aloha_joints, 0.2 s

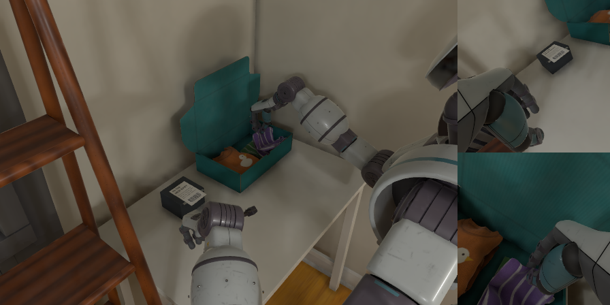R joints 52 19 -2 88 19 -81 0, 842 -340 118, 2 0 -100, 100 3 2, 0, tips 22 51 152, 31 70 155, 6 67 153. L joints 26 57 -16 132 36 -73 38, 564 289 143, 4 -2 -100, -99 12 -5, 29, tips 21 -33 153, 30 -83 155, 5 -83 154. Torso joints 496. Base. Camera 7 776 999, 55 -60 -58, -74 -67 -1
[0.459, 0.994, -0.275, 2.310, 0.629, -1.276, 0.662, 0.24, 0.021, -0.033, 0.153, 0.030, -0.083, 0.155, 0.005, -0.083, 0.154, 0.908, 0.324, -0.035, 1.539, 0.336, -1.409, -0.003, 0.00, 0.022, 0.051, 0.152, 0.031, 0.070, 0.155, 0.006, 0.067, 0.153, 0.496, 0.000, 0.000, 0.000]

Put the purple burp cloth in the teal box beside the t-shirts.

[0.458, 0.994, -0.275, 2.311, 0.629, -1.276, 0.662, 0.24, 0.021, -0.034, 0.153, 0.030, -0.082, 0.155, 0.006, -0.083, 0.154, 0.903, 0.317, -0.036, 1.514, 0.332, -1.357, -0.010, 0.00, 0.024, 0.070, 0.144, 0.030, 0.055, 0.149, 0.006, 0.062, 0.151, 0.496, 0.000, 0.000, 0.000]
